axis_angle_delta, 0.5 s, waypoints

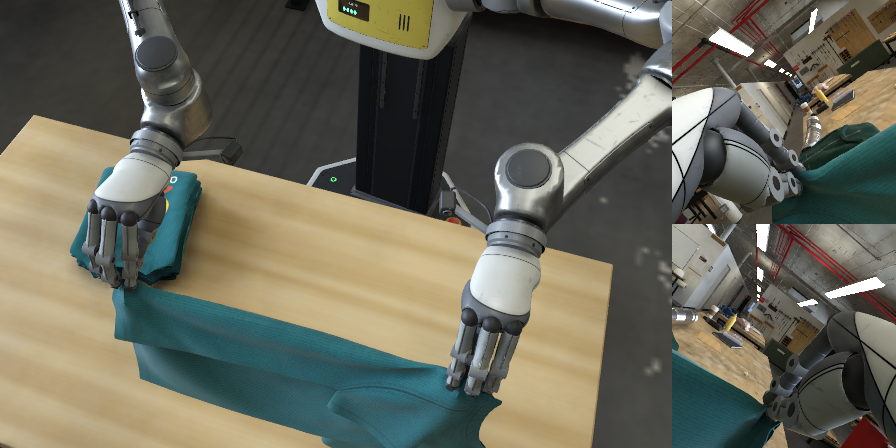R 879 -6 1190, 65 8 -76, 75 10 65, 0, tips 17 44 134, 25 51 135, 7 53 136, -11 51 131. L 825 406 1191, 60 8 -80, -79 -10 -60, 0, tips 17 -43 135, 27 -56 136, 6 -55 137, -11 -51 131. Base. Camera 1179 422 1908, -54 -26 -80, -43 90 0

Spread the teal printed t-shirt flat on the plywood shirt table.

right position: 4.0 0.5 0.2; rotation: 0.41 -0.91 0.01 0.9; gripper: 0.0; thumb: 0.5 3.8 -2.1; index: -0.8 -2.2 -1.1; middle: -0.2 -1.4 -0.8; ring: 0.0 0.0 0.0
left position: 3.9 0.5 0.2; rotation: -0.44 -0.90 0.00 0.7; thumb: 0.6 -4.2 -2.3; index: -0.7 2.5 -1.2; middle: 0.0 1.4 -0.8; ring: 0.0 0.0 0.0
base: 0.0 0.0 0.0
